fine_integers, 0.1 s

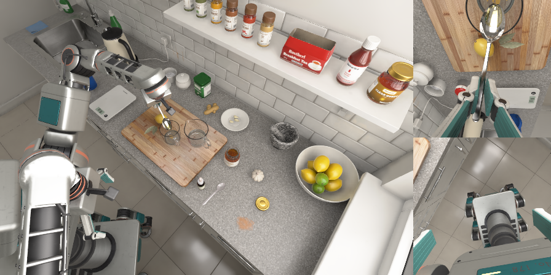R 339 53 302, 0 0 -100, 0 -100 0, 144. L 452 500 227, -18 44 -88, -91 -42 -2, 10. Camera 632 -123 937, 2 52 -85, 100 -8 -2
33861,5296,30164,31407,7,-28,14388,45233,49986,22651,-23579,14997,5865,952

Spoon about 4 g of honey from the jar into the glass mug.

33875,5319,30147,31418,-1,-27,14398,46185,48209,23151,-22385,14273,7723,46
